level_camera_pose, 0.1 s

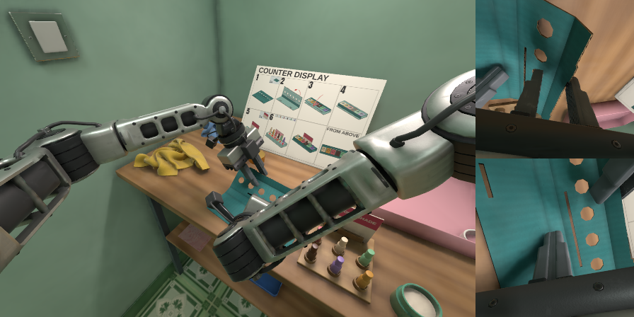R 46 383 303, 21 60 78, 43 -77 48, 0. L 56 336 385, 49 87 -9, 62 -28 73, 30. Base. Camera 399, 0 58 81, 100 0 0
R512596326521560578543423548000 L514584346549587491562472573030 B500500500

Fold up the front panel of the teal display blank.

R512600326519563575543426551000 L514585346549587489563474573070
